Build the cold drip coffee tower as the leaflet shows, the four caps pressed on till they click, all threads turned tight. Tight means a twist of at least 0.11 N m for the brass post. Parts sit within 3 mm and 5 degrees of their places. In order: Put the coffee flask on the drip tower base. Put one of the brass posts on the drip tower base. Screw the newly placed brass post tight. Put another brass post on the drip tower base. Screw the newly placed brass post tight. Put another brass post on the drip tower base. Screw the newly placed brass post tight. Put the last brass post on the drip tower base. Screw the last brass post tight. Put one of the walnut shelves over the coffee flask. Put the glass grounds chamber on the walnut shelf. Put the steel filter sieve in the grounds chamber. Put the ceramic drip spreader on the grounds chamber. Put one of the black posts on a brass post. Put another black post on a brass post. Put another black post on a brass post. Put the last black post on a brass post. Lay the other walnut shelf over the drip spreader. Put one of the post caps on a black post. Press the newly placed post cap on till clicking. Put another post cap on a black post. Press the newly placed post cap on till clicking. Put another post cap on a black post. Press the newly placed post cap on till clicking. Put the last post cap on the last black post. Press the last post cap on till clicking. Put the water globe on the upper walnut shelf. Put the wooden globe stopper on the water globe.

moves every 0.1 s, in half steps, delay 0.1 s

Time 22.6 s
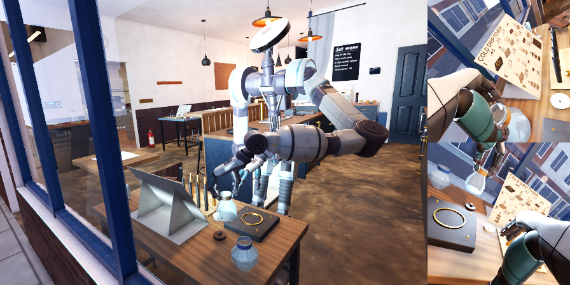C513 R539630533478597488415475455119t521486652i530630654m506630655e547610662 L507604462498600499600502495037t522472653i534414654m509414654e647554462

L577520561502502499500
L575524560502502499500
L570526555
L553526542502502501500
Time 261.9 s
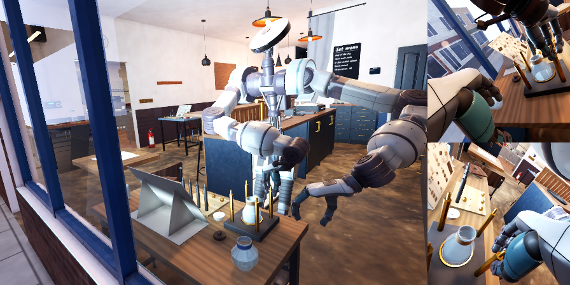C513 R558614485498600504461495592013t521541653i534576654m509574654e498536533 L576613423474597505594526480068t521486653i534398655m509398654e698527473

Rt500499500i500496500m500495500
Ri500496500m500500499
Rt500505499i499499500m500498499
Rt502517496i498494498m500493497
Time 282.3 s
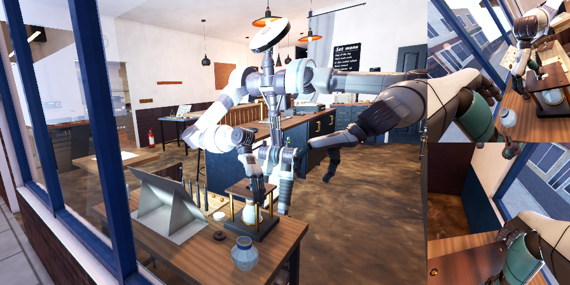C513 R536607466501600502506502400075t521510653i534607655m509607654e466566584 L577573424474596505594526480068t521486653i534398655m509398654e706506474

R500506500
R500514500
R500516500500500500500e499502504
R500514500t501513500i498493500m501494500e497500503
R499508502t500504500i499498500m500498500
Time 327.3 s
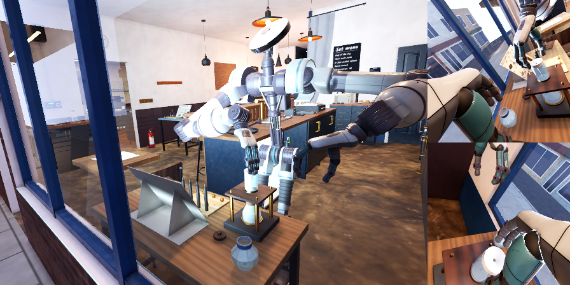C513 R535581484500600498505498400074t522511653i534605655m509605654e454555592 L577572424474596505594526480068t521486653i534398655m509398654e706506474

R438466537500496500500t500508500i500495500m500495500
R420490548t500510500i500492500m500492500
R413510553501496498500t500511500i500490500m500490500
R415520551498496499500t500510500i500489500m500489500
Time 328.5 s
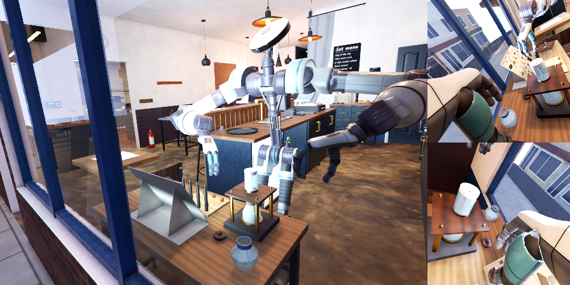C513 R491596511501600496512496401039t521528653i533587655m509589654e440544643 L577572424474596505594526480068t521486653i534398655m509398654e706506474

R460550526t500506499i500496499m500497499
R470532517t500501500i500499500m500500501
R485518508500498500500t500504500i500498500m500498500
Rt500497501i500502501m500500501
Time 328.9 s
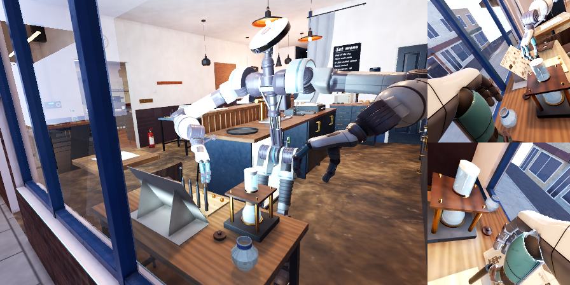C513 R482607516501600495513495401031t522533653i533584654m509586654e440544653 L577572424474596505594526480068t521486653i534398655m509398654e706506474

hold
hold
R502518501
R502538501t500503500i500497500m500498500
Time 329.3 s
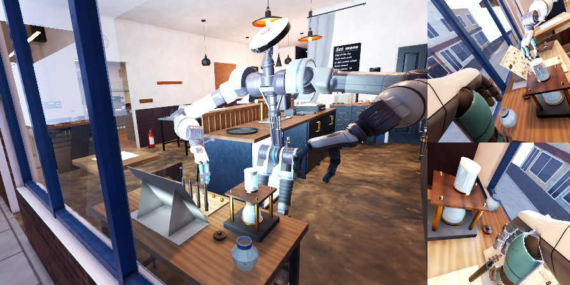C513 R482608517501600495514495401035t521530653i533586655m509586655e440543653 L577572424474596505594526480068t521486653i534398655m509398654e706506474

R502548501t500502500i500498500m500499500
R500546500t500507499i500496499m500497499
R501540498t500502500m500498500
R500534500t500502499m500498499
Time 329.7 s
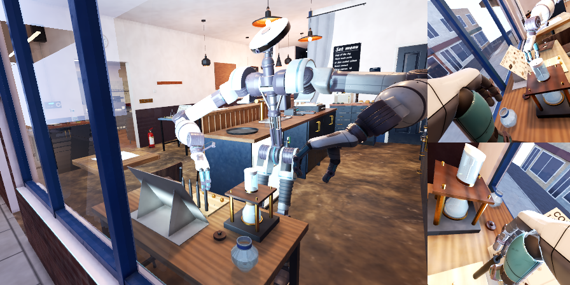C513 R482618517501600495514495401028t521535653i533582654m509584654e442547653 L577572424474596505594526480068t521486653i534398655m509398654e706506474

R500520500t501507498i500496499m500496499
Rt500499500i500501500m500499500
Rt500504500i500499500m500498500
Rt499496501i500502501m500500501
Rt500501501i500497501m500497501
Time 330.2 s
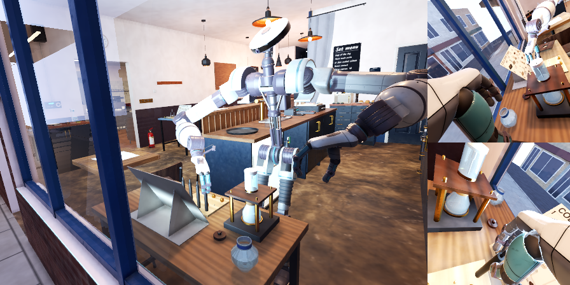C513 R482621517501600495514495401022t522538653i533581654m509581654e443549653 L577572424474596505594526480068t521486653i534398655m509398654e706506474

Rt500502500m500496500
Rt500504500i500495500m500495500
Rt500504500i500494500m500494500
Rt500503500i500494500m500495500
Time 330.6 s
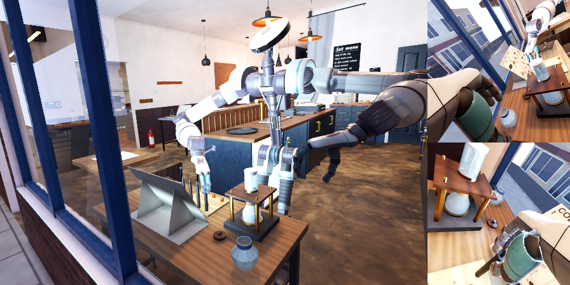C513 R482621517501600495514495401016t522540653i533577655m509576655e443549653 L577573424474596505594526480068t521486653i534398655m509398654e706506474

Rt500503500i500494500m500495500
Rt500504500i500494500m500495500
Rt500499500i500499500m500495500
Rt500503499i500497499m500498499
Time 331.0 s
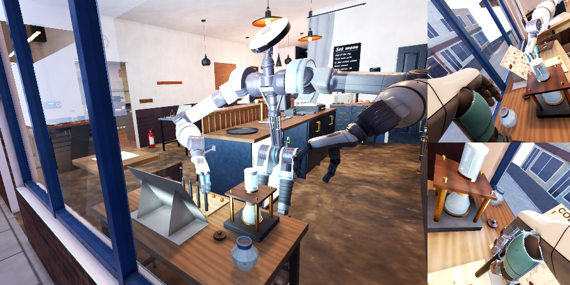C513 R482621517501600495514495401009t522541654i534571656m509570655e443549653 L577572424474596505594526480068t521486653i534398655m509398654e706506474

Rt501511497i499495498m500497498
Rt501515496i499493498m499496497
Rt501513496
Rt501513496i499492497m499494497
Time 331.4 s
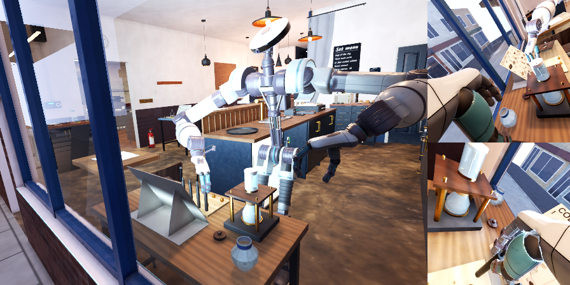C513 R482621517501600495514495401006t522543653i534571655m509569654e443549653 L577573424474596505594526480068t521486653i534398655m509398654e706506474

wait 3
Rt502513496
Ri498492497
Rm500494498
Rt502514496
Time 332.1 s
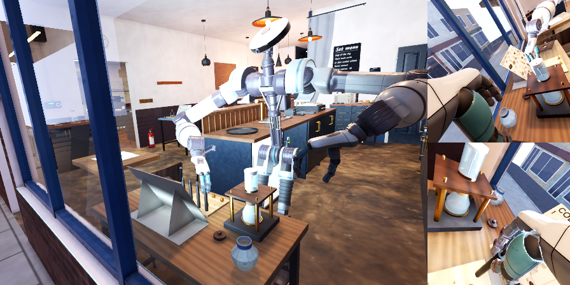C513 R482621517501600495514495401005t521544653i535569655m508569654e443549653 L577572424474596505594526480068t521486653i534398655m509398654e706506474

hold
Ri497491497
R500496500m500494497
R500484500
R500470500
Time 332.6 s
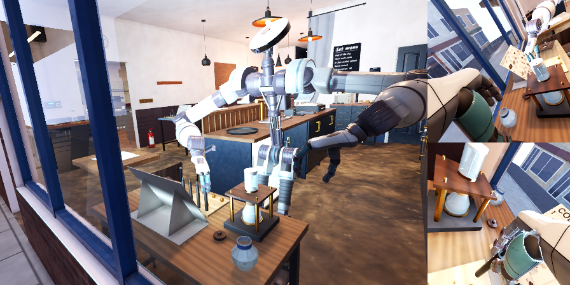C513 R482621517501600495514495401005t522544653i534570655m509569654e443549653 L577573424474596505594526480068t521486653i534398655m509398654e706506474

R500452500
R502436499t502515495e486470498
R502418492t502517494i498490496m500493497e482466489
R505406481e482468476
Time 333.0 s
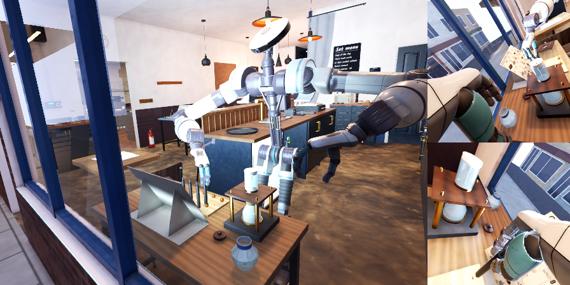C513 R482609516501600495514495401005t522544653i534570655m509569654e441545653 L577572424474596505594526480068t521486653i534398655m509398654e706506474

R511410460
R518418436
R523438417
R526456406
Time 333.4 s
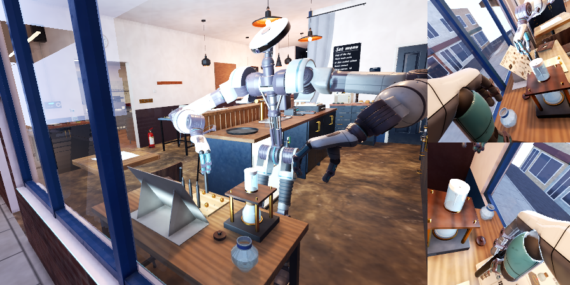C513 R485590506501600495514495401005t522544653i534570655m509569654e438541644 L577572424474597505594526480068t521486653i534398655m509398654e706506474

R531464403
R535466404e512502391
R545464411e515500394
R558464419e520500398
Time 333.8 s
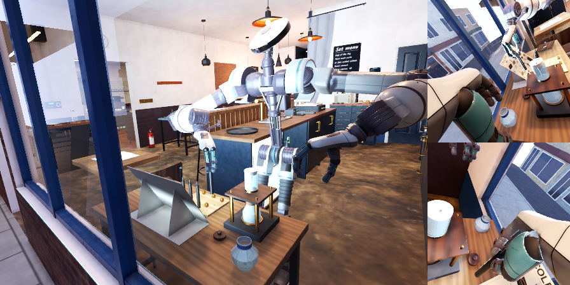C513 R493581483501600496514496401005t522544653i534570655m509569654e440542614 L577572424474597505594526480068t521486653i534398655m509398654e706506474

R572468429e525504403
R580464437e530500409
R590466452e532502415
R596466462e533500420
